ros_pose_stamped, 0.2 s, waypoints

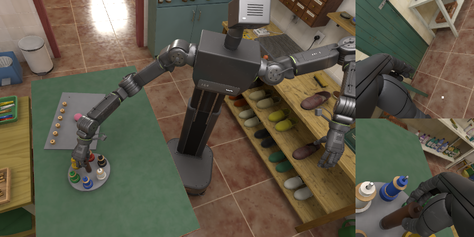R 498 -540 119, -1 0 -100, 99 -17 -1, 20, tips 12 23 104, 20 55 106, 5 57 105, -8 34 51, -18 33 46. L 393 410 443, 0 0 -100, -100 0 0, 81, tips 13 10 103, 18 -89 104, 3 -90 105, -11 -90 102, -24 -88 86. Base. Camera 920 -146 1156, -61 -1 -79, -18 98 12
right_pose: {position: {x: 0.4983, y: -0.5397, z: 0.1189}, orientation: {x: -0.765, y: -0.644, z: 0.003, w: 0.005}}
right_gripper: {position: 0.0199}
right_thumb: {thumb_x: 0.0119, thumb_y: 0.0234, thumb_z: 0.1042}
right_index: {index_x: 0.0204, index_y: 0.0551, index_z: 0.1056}
right_middle: {middle_x: 0.0050, middle_y: 0.0567, middle_z: 0.1049}
right_ring: {ring_x: -0.0081, ring_y: 0.0340, ring_z: 0.0506}
right_little: {little_x: -0.0178, little_y: 0.0332, little_z: 0.0458}
left_pose: {position: {x: 0.3932, y: 0.4100, z: 0.4433}, orientation: {x: 0.707, y: -0.707, z: -0.001, w: 0.001}}
left_gripper: {position: 0.0806}
left_thumb: {thumb_x: 0.0126, thumb_y: 0.0104, thumb_z: 0.1033}
left_index: {index_x: 0.0177, index_y: -0.0891, index_z: 0.1042}
left_middle: {middle_x: 0.0033, middle_y: -0.0895, middle_z: 0.1052}
left_ring: {ring_x: -0.0106, ring_y: -0.0901, ring_z: 0.1021}
left_little: {little_x: -0.0237, little_y: -0.0879, little_z: 0.0857}
base: {forward: 0.0000, left: 0.0000, turn_left: 0.000}

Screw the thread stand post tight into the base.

right_pose: {position: {x: 0.4985, y: -0.5401, z: 0.1191}, orientation: {x: -0.908, y: -0.420, z: 0.001, w: 0.000}}
right_gripper: {position: 0.0049}
right_thumb: {thumb_x: 0.0142, thumb_y: 0.0367, thumb_z: 0.1004}
right_index: {index_x: 0.0185, index_y: 0.0452, index_z: 0.1026}
right_middle: {middle_x: 0.0049, middle_y: 0.0495, middle_z: 0.1028}
right_ring: {ring_x: -0.0089, ring_y: 0.0340, ring_z: 0.0499}
right_little: {little_x: -0.0177, little_y: 0.0332, little_z: 0.0448}
left_pose: {position: {x: 0.3933, y: 0.4098, z: 0.4433}, orientation: {x: 0.707, y: -0.707, z: 0.000, w: 0.001}}
base: {forward: -0.0001, left: 0.0000, turn_left: 0.000}
